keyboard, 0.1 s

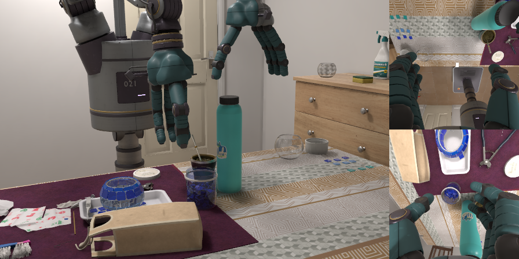R -54 272 1096, 8 99 -12, -22 14 97, 120, tips 0 -75 232, 37 57 235, 0 73 235, -37 57 235. L 179 122 1383, 0 100 0, -92 0 -39, 202, tips 0 120 232, 37 -117 234, 0 -117 234, -37 -117 234. Camera 473, 0 23 97, 100 2 0

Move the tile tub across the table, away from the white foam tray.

R> d14 f6 s1 k1 q4 j1
